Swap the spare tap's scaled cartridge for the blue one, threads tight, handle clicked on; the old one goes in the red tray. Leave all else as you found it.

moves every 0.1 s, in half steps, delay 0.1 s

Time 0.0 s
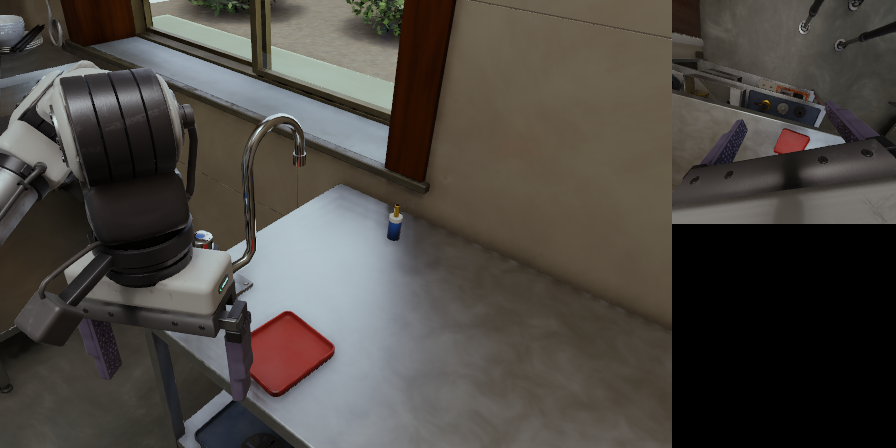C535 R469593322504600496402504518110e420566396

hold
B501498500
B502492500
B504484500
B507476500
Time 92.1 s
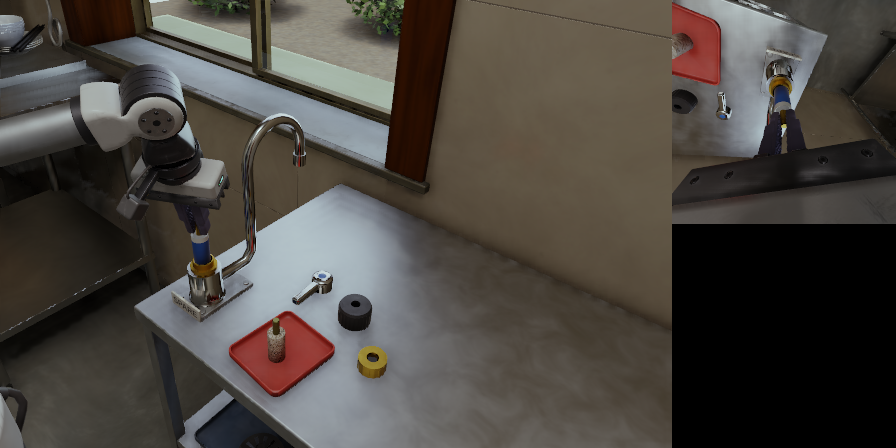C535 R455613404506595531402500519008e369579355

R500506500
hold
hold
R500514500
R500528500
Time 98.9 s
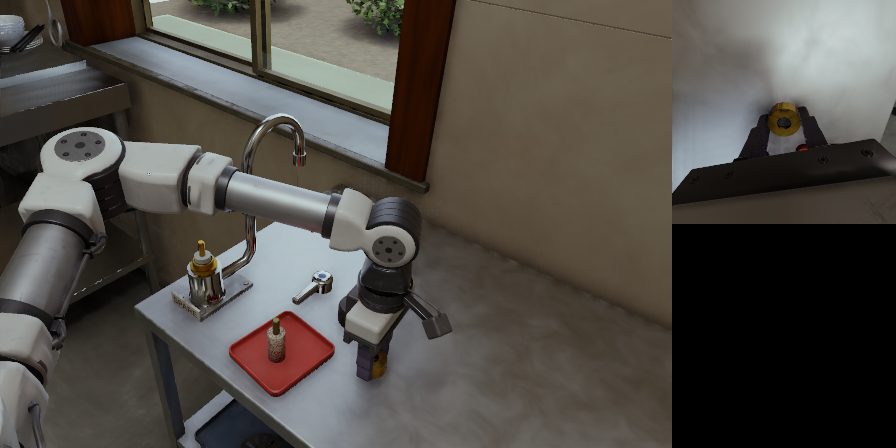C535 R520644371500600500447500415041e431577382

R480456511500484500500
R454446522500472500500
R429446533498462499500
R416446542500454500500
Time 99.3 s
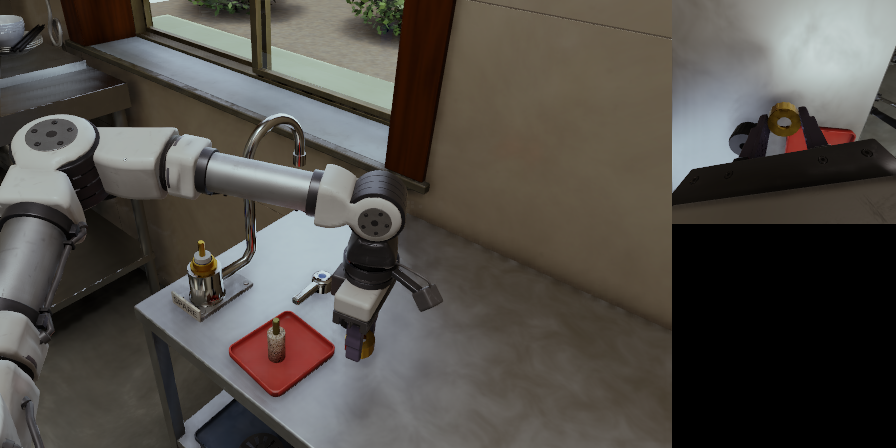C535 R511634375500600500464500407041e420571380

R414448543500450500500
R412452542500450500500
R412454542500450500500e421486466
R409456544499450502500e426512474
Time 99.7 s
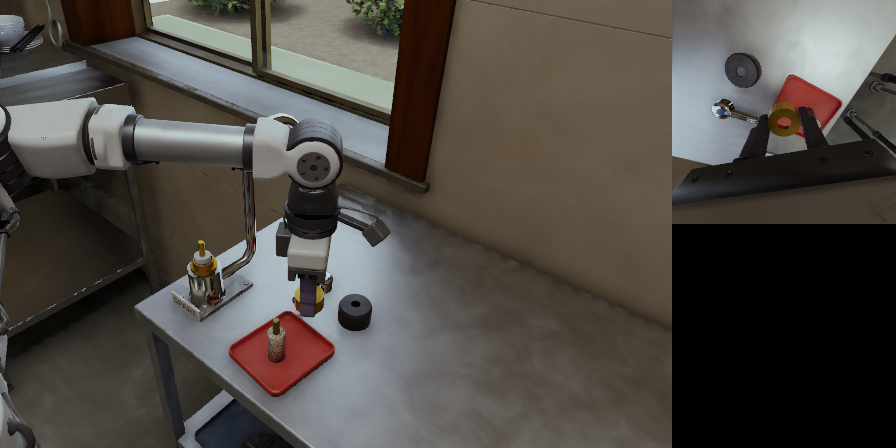C535 R492623385501600500501500400041e402566372

R409458544499450502500e431514473
R409460546500450500500e434496463
R409462546500450500500
R407468545499452502500
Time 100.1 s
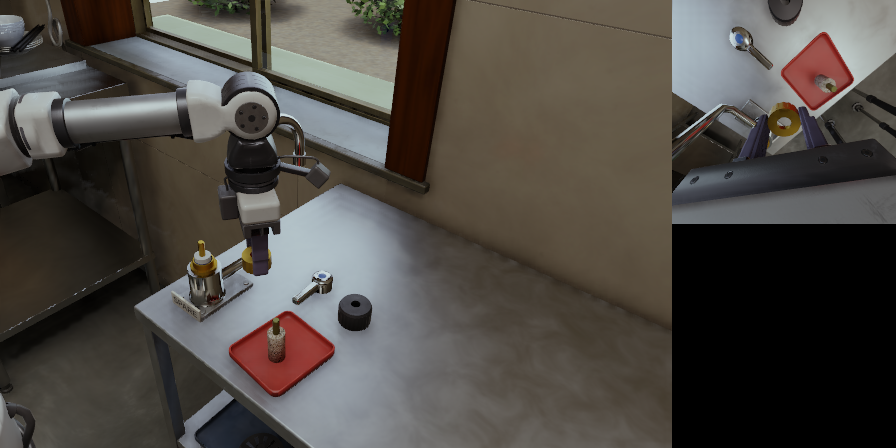C535 R473614395501600500538500407041e387566365

R409476544499458502500
R424492538500468500500
R444506527502480501500
R471510514
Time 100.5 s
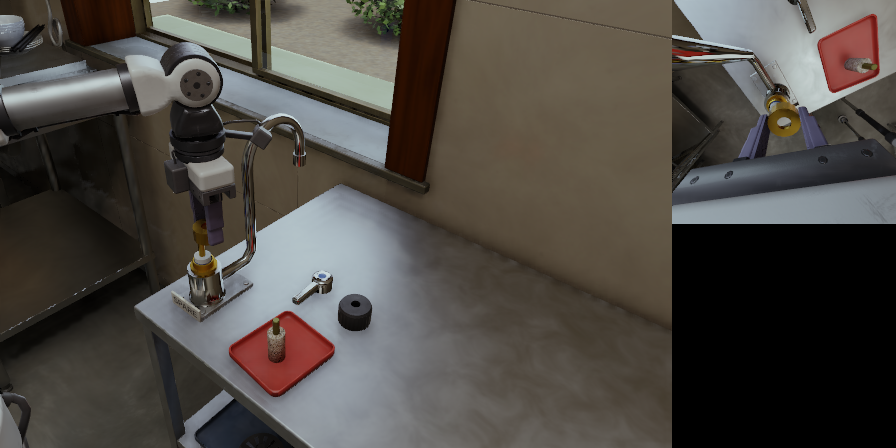C535 R457612403501600500559500419041e378566358

R491504503500498500500
R500500500
hold
R502502501
R502512501
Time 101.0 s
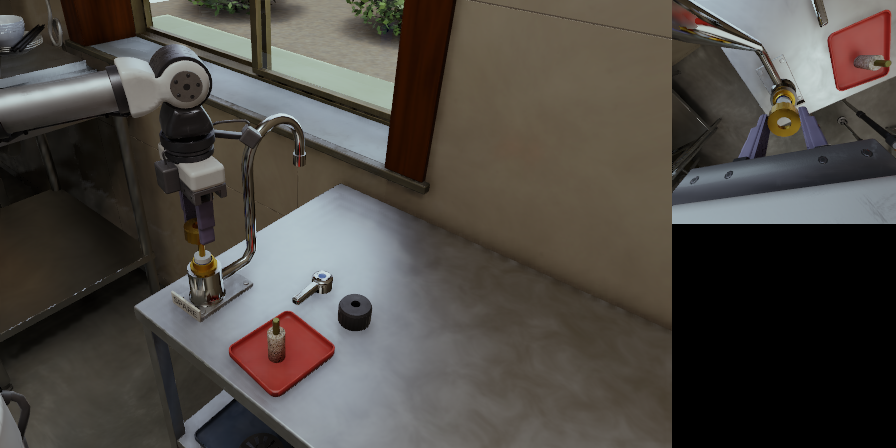C535 R455613404501600500560500420041e378566358

R502524501
R500532500
R500534500
R500532500
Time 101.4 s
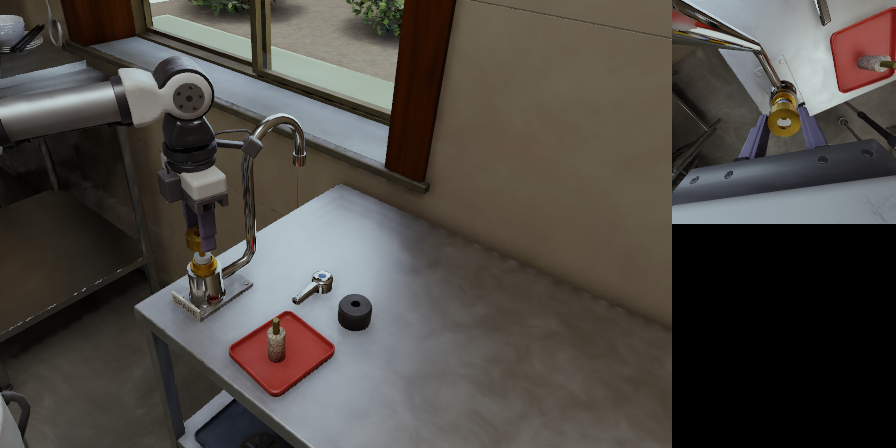C535 R456618404500600500560500420041e377569358

R500528500
R500524500
R500520500499506502500
R500514500499544502500
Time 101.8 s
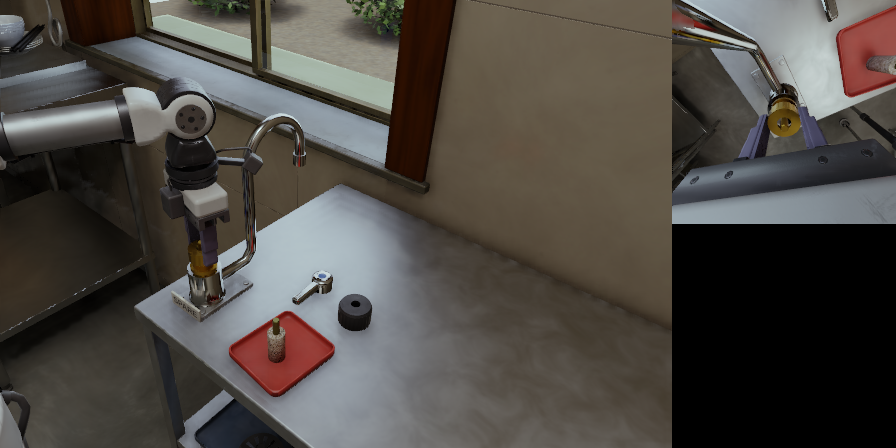C535 R456624404500600500559500419041e377571359

R500506500500584500500
R500506500500604500500
R500506500500610500500
R500506500498610499500
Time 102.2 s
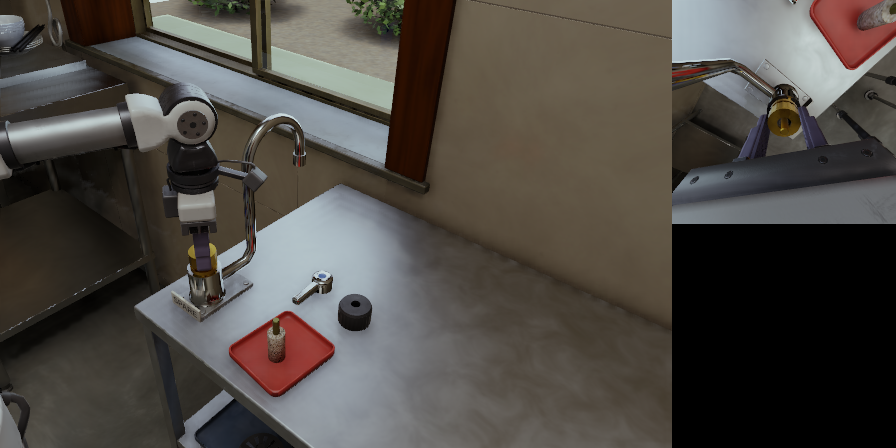C535 R456624404500600500504500400041e377576361

R500506500498610499500
R500506500498610499500
R500506500498608499500e499510502
R499506502498608499500e499496498
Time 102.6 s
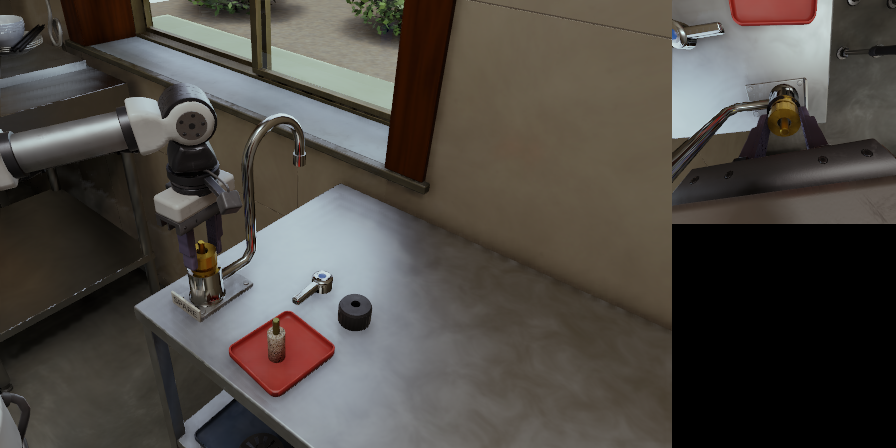C535 R456625404500600501430500428041e376581362

R499506502498610499500
R499506502498610499500
R499504502498610499500e499494498
R499504502498610501500
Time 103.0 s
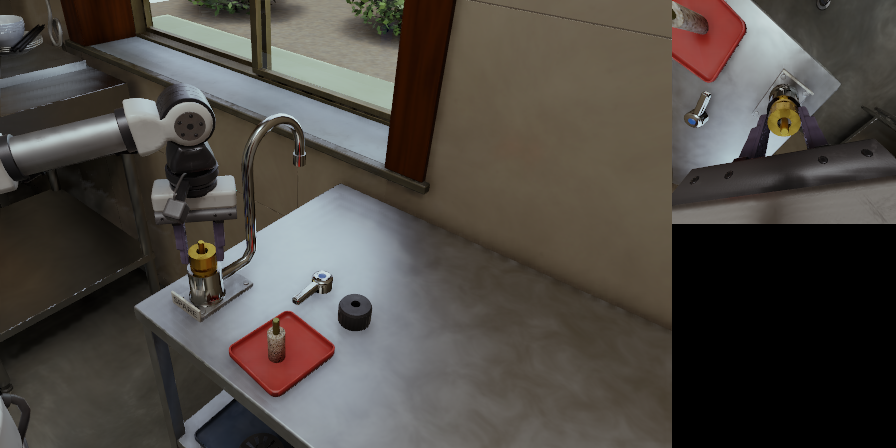C535 R455625404500600501400500500041e376581361

R499506502498608501500e501504502
R499504502498608499500
R502504501498602499500
R502504501500566500500
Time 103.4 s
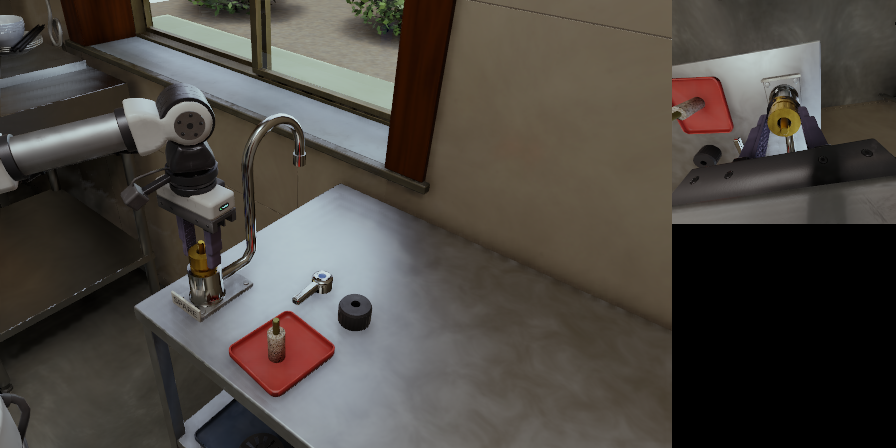C535 R455625404500600500436500577041e376583362

R502504501500526500500
hold
hold
R502506501500500500511
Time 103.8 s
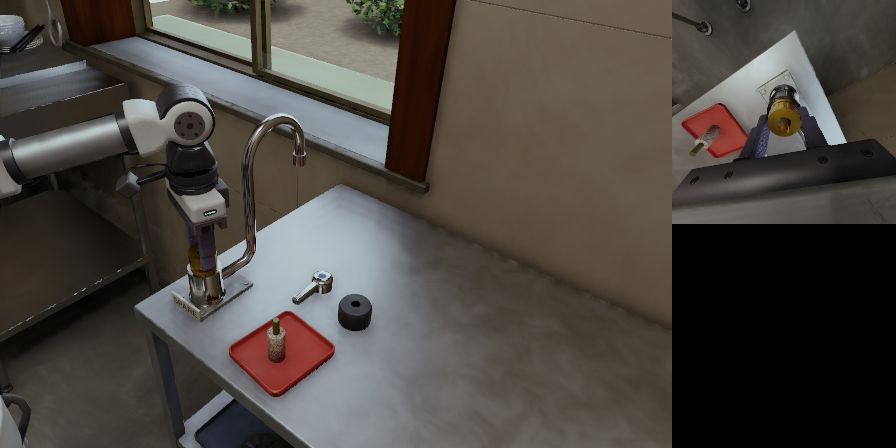C535 R455625404500600500445500584041e376584362

hold
hold
hold
R500498500500492500500
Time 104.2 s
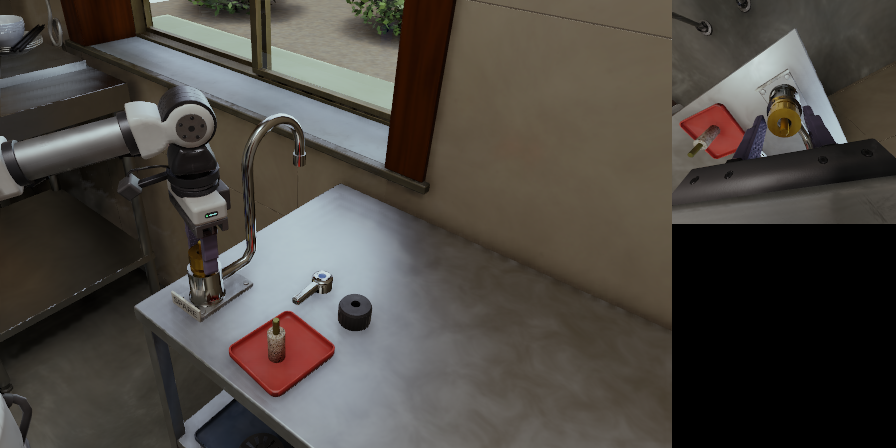C535 R455625404500600500445500584052e376584363

R500498500500456500500
R500500500500416500500
R500498500500396500500
R500498500500392500500
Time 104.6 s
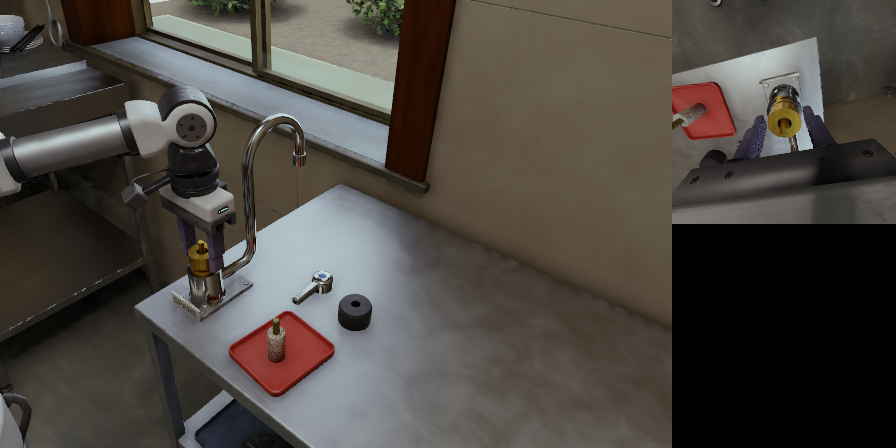C535 R455625404500600500411500546052e376581362

R500500500500392500500
R499500502502392501500
R500498500502392501500
R500498500500392500500
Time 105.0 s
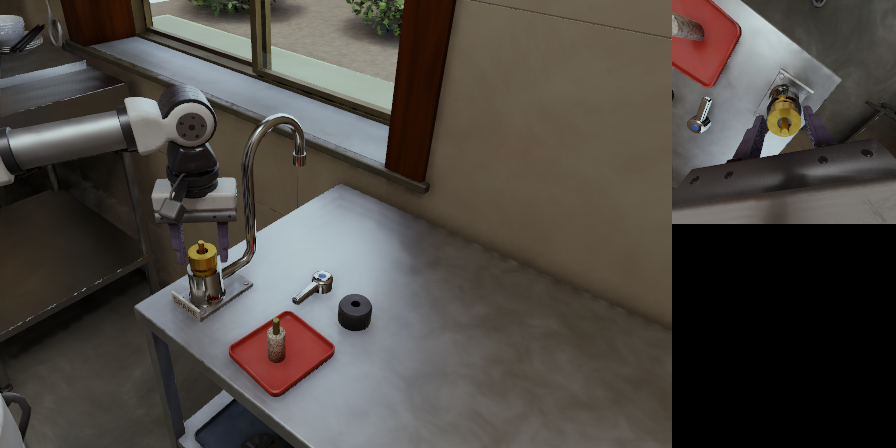C535 R455625404500600500405500468052e376576360

R500500500500392500500
R500500500500392500500
R500500500500392500500e505462489
R500498500500392500500e504480495
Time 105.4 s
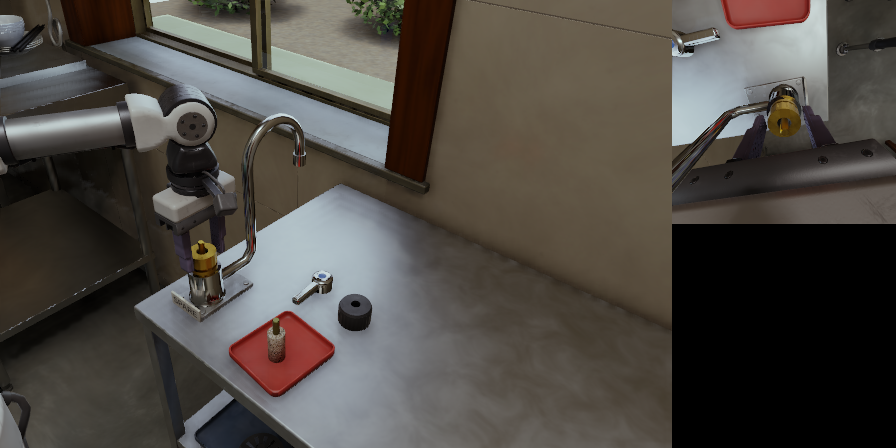C535 R456625404500600500458500409052e377569358

R502498501502392501500e500500500
R502500501502392501500
R500500500500392500500e500500500
R500498500500400500500e500502500
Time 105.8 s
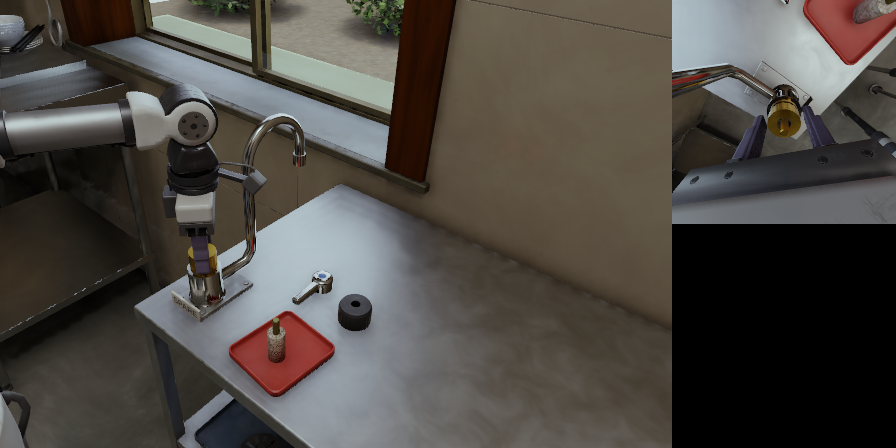C535 R456625404500600500544500410052e377568358

R500500500500438500500
R500500500500476500500
R500500500500496500500
R500500500500500500460
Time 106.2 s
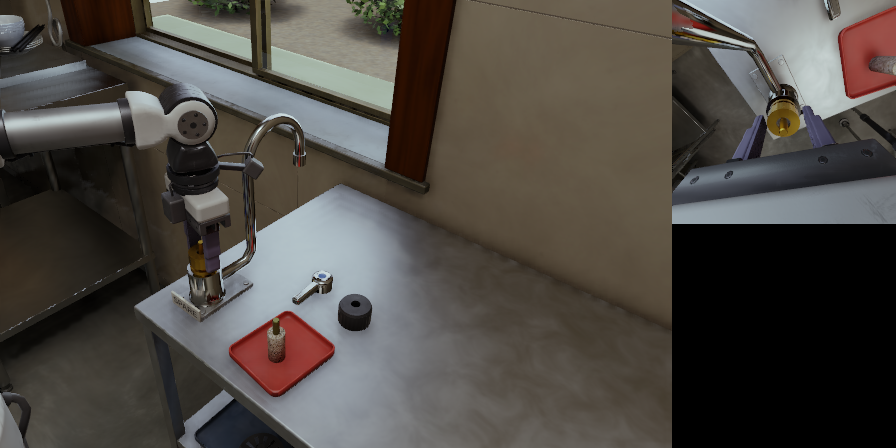C535 R456625404500600500561500420052e377567358

R500500500500502500460
R500500500500500500460
R500500500500500500460
R501500498500500500490
